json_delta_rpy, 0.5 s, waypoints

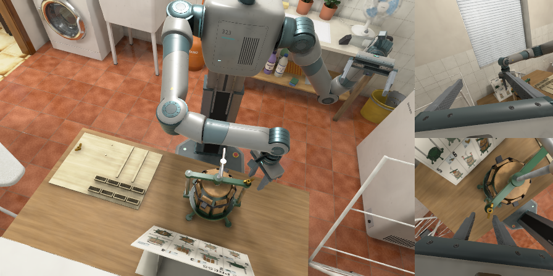R 563 125 282, 0 0 -100, -87 -50 0, 52. L 322 432 606, 87 -48 -7, -49 -86 -16, 128. Base. Camera 1039 -125 1148, -60 4 -80, -7 99 11

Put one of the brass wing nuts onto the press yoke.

{"right": {"position": {"x": 46.1, "y": -10.8, "z": 0.2}, "rotation": {"roll": -0.2, "pitch": 0.1, "yaw": 21.3}}, "left": {"position": {"x": 0.2, "y": 1.3, "z": -0.6}, "rotation": {"roll": 0.0, "pitch": -0.1, "yaw": 0.0}}, "base": {"forward": 0.0, "left": 0.1, "turn_left": 0.0}}
